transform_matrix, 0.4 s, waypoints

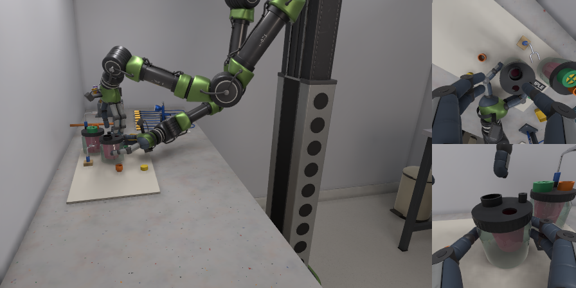R 625 -21 905, 98 5 -18, 5 -100 0, 77, tips 0 -46 145, 12 48 146, -12 48 146. L 625 10 996, 0 0 -100, 48 -88 0, 62, tips 0 39 145, 12 -40 147, -12 -39 147. Base. Camera 583 1108 1312, -28 -90 -33, -96 28 3
right matrix: 0.175 0.049 0.983 0.625 0.007 -0.999 0.048 -0.021 0.985 -0.001 -0.175 0.905; gripper: 0.077; thumb: 0.000 -0.046 0.145; index: 0.012 0.048 0.146; middle: -0.012 0.048 0.146
left matrix: 0.875 0.484 -0.002 0.625 0.484 -0.875 0.000 0.010 -0.002 -0.001 -1.000 0.996; gripper: 0.062; thumb: 0.000 0.039 0.145; index: 0.012 -0.040 0.147; middle: -0.012 -0.039 0.147
base: 0.000 0.000 0.000

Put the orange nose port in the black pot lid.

right matrix: 0.177 0.047 0.983 0.624 0.008 -0.999 0.047 -0.021 0.984 0.000 -0.177 0.904; gripper: 0.062; thumb: 0.000 -0.023 0.142; index: 0.012 0.028 0.145; middle: -0.012 0.028 0.145
left matrix: 0.658 0.753 -0.002 0.613 0.753 -0.658 -0.003 0.081 -0.004 0.000 -1.000 0.928; gripper: 0.039; thumb: 0.000 0.023 0.144; index: 0.012 -0.026 0.146; middle: -0.012 -0.025 0.146
